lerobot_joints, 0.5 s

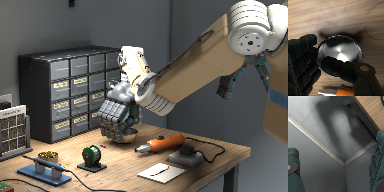R joints 68 -7 54 7 -115 -65, 644 2 170, 0 0 -100, 0 100 0, 156, tips 0 -96 181, 43 93 184, 14 93 184, -14 93 184, -43 93 184. L joints 39 35 66 25 -108 118, 583 478 45, -6 11 -99, 53 -84 -13, 8, tips 0 -15 161, 43 -49 184, 14 -49 184, -14 -49 184, -43 -49 184. Torso joints 474. Camera -1038 670 556, 96 -16 -23, -16 -99 2
{"right_j1.pos": 68.0, "right_j2.pos": -6.6, "right_j3.pos": 53.8, "right_j4.pos": 7.3, "right_j5.pos": -115.1, "right_j6.pos": -64.5, "right_grip.pos": 100, "right_thumb_x.pos": 0.0, "right_thumb_y.pos": -95.8, "right_thumb_z.pos": 180.6, "right_index_x.pos": 42.7, "right_index_y.pos": 92.9, "right_index_z.pos": 183.7, "right_middle_x.pos": 14.2, "right_middle_y.pos": 92.9, "right_middle_z.pos": 183.7, "right_ring_x.pos": -14.2, "right_ring_y.pos": 92.9, "right_ring_z.pos": 183.7, "right_little_x.pos": -42.7, "right_little_y.pos": 92.9, "right_little_z.pos": 183.7, "left_j1.pos": 38.6, "left_j2.pos": 34.9, "left_j3.pos": 66.3, "left_j4.pos": 25.2, "left_j5.pos": -108.1, "left_j6.pos": 118.4, "left_grip.pos": 5, "left_thumb_x.pos": 0.0, "left_thumb_y.pos": -15.2, "left_thumb_z.pos": 161.5, "left_index_x.pos": 42.7, "left_index_y.pos": -48.7, "left_index_z.pos": 184.3, "left_middle_x.pos": 14.2, "left_middle_y.pos": -48.7, "left_middle_z.pos": 184.3, "left_ring_x.pos": -14.2, "left_ring_y.pos": -48.7, "left_ring_z.pos": 184.3, "left_little_x.pos": -42.7, "left_little_y.pos": -48.7, "left_little_z.pos": 184.3, "t1.pos": 473.7}

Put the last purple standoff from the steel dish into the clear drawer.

{"right_j1.pos": 68.1, "right_j2.pos": -6.6, "right_j3.pos": 53.7, "right_j4.pos": 7.3, "right_j5.pos": -115.0, "right_j6.pos": -64.5, "right_grip.pos": 100, "right_thumb_x.pos": 0.0, "right_thumb_y.pos": -95.8, "right_thumb_z.pos": 180.6, "right_index_x.pos": 42.7, "right_index_y.pos": 92.8, "right_index_z.pos": 183.7, "right_middle_x.pos": 14.2, "right_middle_y.pos": 92.8, "right_middle_z.pos": 183.7, "right_ring_x.pos": -14.2, "right_ring_y.pos": 92.8, "right_ring_z.pos": 183.7, "right_little_x.pos": -42.7, "right_little_y.pos": 92.8, "right_little_z.pos": 183.7, "left_j1.pos": 39.0, "left_j2.pos": 37.4, "left_j3.pos": 69.0, "left_j4.pos": 28.7, "left_j5.pos": -111.0, "left_j6.pos": 119.2, "left_grip.pos": 4, "left_thumb_x.pos": 0.0, "left_thumb_y.pos": -15.3, "left_thumb_z.pos": 161.3, "left_index_x.pos": 42.7, "left_index_y.pos": -47.7, "left_index_z.pos": 183.3, "left_middle_x.pos": 14.2, "left_middle_y.pos": -47.7, "left_middle_z.pos": 183.3, "left_ring_x.pos": -14.2, "left_ring_y.pos": -47.7, "left_ring_z.pos": 183.3, "left_little_x.pos": -42.7, "left_little_y.pos": -47.7, "left_little_z.pos": 183.3, "t1.pos": 473.7}
